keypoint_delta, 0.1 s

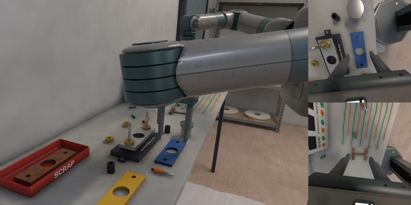R 159 227 1153, 0 100 0, 93 0 -37, 72. L 80 329 720, 0 100 -1, 93 0 -38, 75. Base. Camera 1194, 2 29 96, 100 -6 0

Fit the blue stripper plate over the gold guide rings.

R500500500 L501526500495500502503499499 B500500500
